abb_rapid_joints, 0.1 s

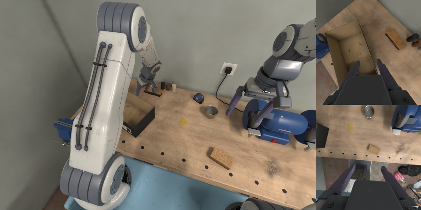R joints -4 1 121 0 59 4, 587 -164 391, 0 0 -100, 0 -100 0, 80. L joints 3 43 101 -40 31 87, 770 290 205, 17 35 -92, 83 -56 -6, 52. Torso joints 907. Camera 235 23 765, 63 20 -75, 30 -95 0
T_ROB_R: MoveAbsJ [-3.9,0.7,120.6,0.0,58.7,4.0], vmax, fine, tool0;
T_ROB_R: g_MoveTo 80.0;
T_ROB_L: MoveAbsJ [2.6,42.8,101.1,-40.3,31.5,86.6], vmax, fine, tool0;
T_ROB_L: g_MoveTo 52.0;
Set_torso [906.5];

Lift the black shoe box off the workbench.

T_ROB_L: MoveAbsJ [1.4,49.0,97.6,-49.5,32.4,106.7], vmax, fine, tool0;
